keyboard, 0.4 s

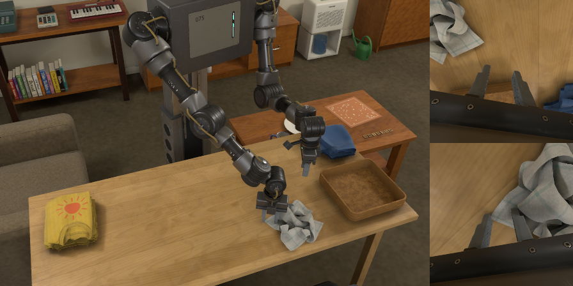R 207 1243 1044, 0 100 0, 98 0 -18, 35. L 348 1135 1202, 0 100 0, 7 0 100, 38. Base. Camera 2037, 0 64 77, 100 0 0

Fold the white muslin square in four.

R> f3 z2
